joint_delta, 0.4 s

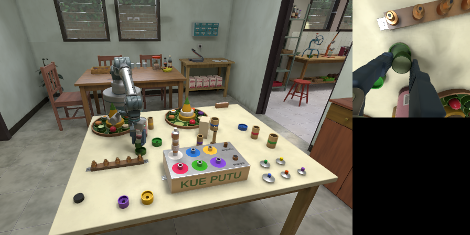R joints -23 66 50 -3 66 -142, 711 276 72, -2 -7 -100, -23 -97 7, 43. Torso joints 269. Base. Camera 1616 537 694, -89 -2 -45, -3 100 1

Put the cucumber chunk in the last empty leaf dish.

R496519467502510502499 B500500500
